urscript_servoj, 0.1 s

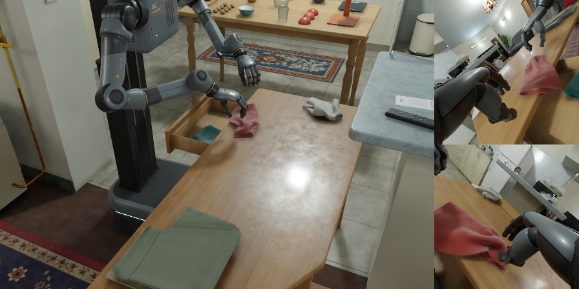R joints 7 45 -58 120 -15 -52 63, 460 -64 806, 22 10 -97, 92 31 24, 34, tips 16 22 124, 26 72 125, 6 73 125, -15 73 121. L joints -18 71 -34 118 -9 2 52, 420 215 805, 29 -26 -92, -71 60 -38, 44, tips 16 -17 124, 26 -77 125, 6 -77 124, -15 -77 121. Torso joints 663. Base. Camera 946 -1441 1657, -32 76 -57, 93 37 -1
servoj([0.1263, 0.7806, -1.0101, 2.1005, -0.2605, -0.8989, 1.0949]) # right
rq_move(164) # right
set_thumb([0.016, 0.022, 0.124]) # right
set_index([0.026, 0.072, 0.125]) # right
set_middle([0.006, 0.073, 0.125]) # right
set_ring([-0.015, 0.073, 0.121]) # right
servoj([-0.3210, 1.2337, -0.5860, 2.0578, -0.1525, 0.0351, 0.9100]) # left
rq_move(139) # left
set_thumb([0.016, -0.017, 0.124]) # left
set_index([0.026, -0.077, 0.125]) # left
set_middle([0.006, -0.077, 0.124]) # left
set_ring([-0.015, -0.077, 0.121]) # left
set_torso([0.663])
set_base([0.000, 0.000, 0.0000])

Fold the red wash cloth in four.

servoj([0.1438, 0.8766, -0.9882, 2.1043, -0.1791, -0.7793, 1.0425]) # right
rq_move(163) # right
set_thumb([0.016, 0.021, 0.124]) # right
rq_move(138) # left
set_thumb([0.017, -0.016, 0.124]) # left
set_index([0.027, -0.077, 0.124]) # left
set_ring([-0.016, -0.077, 0.121]) # left
set_base([0.000, 0.000, -0.0001])
